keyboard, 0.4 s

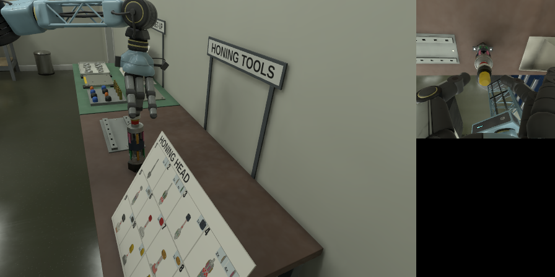R -216 328 788, -8 99 -10, 43 -6 -90, 65, tips 0 -45 171, 30 125 157, 0 43 173, -30 125 157. Camera 580, 4 48 88, 100 -9 0

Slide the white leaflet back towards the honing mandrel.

> d16 r46 s23 i2 q6 l1
